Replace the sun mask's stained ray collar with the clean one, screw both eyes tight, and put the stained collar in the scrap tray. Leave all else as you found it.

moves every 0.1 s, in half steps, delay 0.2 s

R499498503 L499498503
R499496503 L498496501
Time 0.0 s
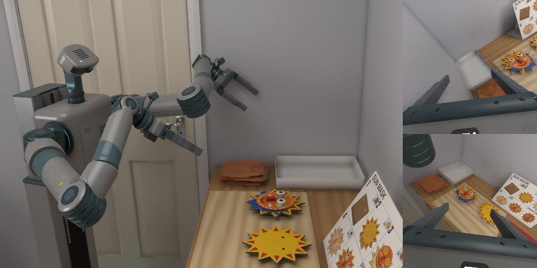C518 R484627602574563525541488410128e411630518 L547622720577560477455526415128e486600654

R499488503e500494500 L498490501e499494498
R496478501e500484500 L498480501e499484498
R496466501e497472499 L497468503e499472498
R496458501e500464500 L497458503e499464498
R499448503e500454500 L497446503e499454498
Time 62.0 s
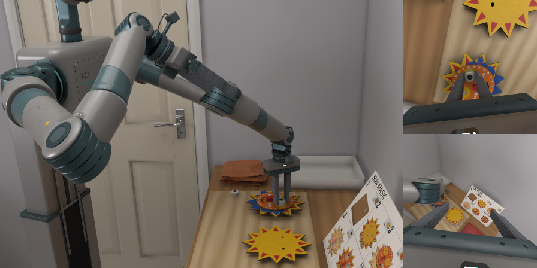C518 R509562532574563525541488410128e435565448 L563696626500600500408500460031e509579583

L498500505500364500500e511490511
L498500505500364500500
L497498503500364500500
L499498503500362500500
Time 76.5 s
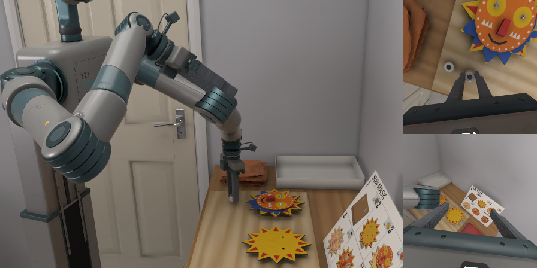C518 R509562532574563525541488410128e435565448 L519701647500600500536500407031e505585580

hold
hold
hold
L499500503500500500513
hold
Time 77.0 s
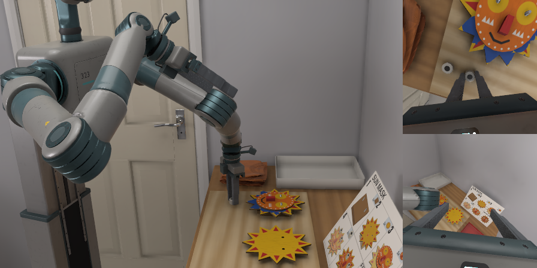C518 R509562532574563525541488410128e436565448 L519704647500600500536500407031e504586581

hold
hold
L498494501
L500470500499502498500
L502442499498506494496
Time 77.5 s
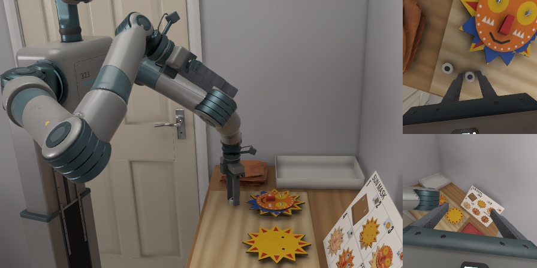C518 R509562532574563525541488410128e436565448 L519704647500600500536500407044e504587581

L516422496498514488500
L529420491497522482500
L546440486498530477500
L557464482498534473500
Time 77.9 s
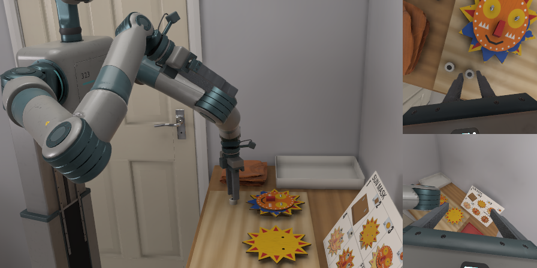C518 R509562532574563525541488410128e436565448 L520696647503600499533498405040e504582579

L563484480498534473500e490504491
L565492479500534472500e494504496
L567494478501534470500e500500500
L565496479503534469500e500502500
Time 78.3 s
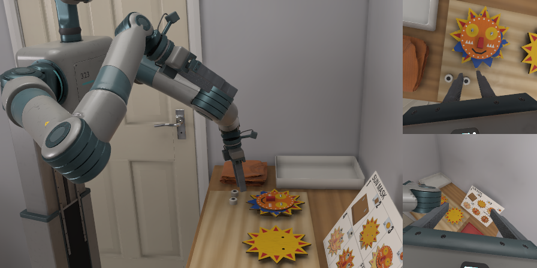C518 R509562532574563525541488410128e436565448 L529688644517598496513494401040e502580575

L563494480505534468500e500502500
L561494481506532470500e498508501
L552494484506526476500e498508501
L539496489504518481500e498508501
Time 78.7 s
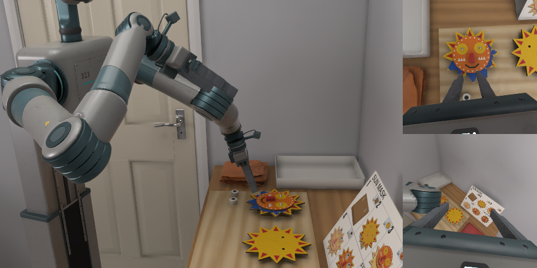C518 R509562532574563525541488410128e436565448 L541687640534594492491495401040e502580575

L521496494502510489500
L508498499
hold
hold
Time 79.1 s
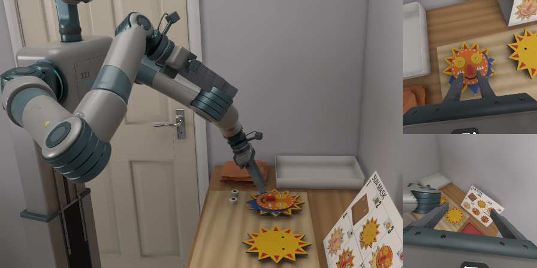C518 R509562532574563525541488410128e435565448 L549687637544589490478500402040e501581575

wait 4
L499500503
hold
hold
L504510500
L511522500
L514532499
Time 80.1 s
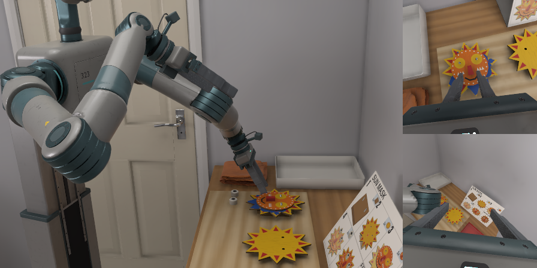C518 R509562532574563525541488410128e435565448 L549687637544589490478500403040e501581575

L516534498
L516532498
L514528499
L507518502
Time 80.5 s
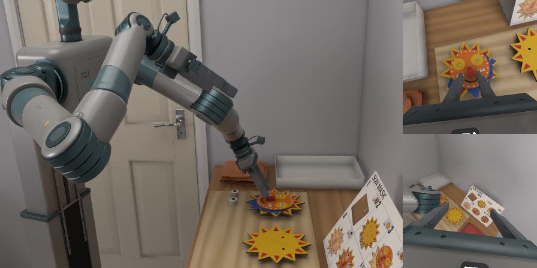C518 R509562532574563525541488410128e435565448 L552692636544589490478500403040e502585577

L503508501
hold
hold
L498498501500500500472
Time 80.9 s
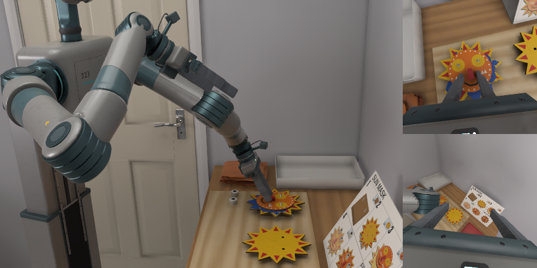C518 R509562532574563525541488410128e435565448 L554696636544589490478500403040e502586578

hold
hold
hold
hold
